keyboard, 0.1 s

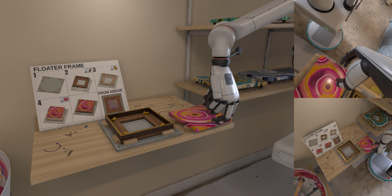R 258 306 790, -28 83 49, 36 56 -74, 60, tips 21 26 177, 34 107 178, 9 107 178, -14 58 94, -30 56 84. Base. Camera 1240, -1 30 95, 100 2 0

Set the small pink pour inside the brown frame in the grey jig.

> d4 f2 w1 x1
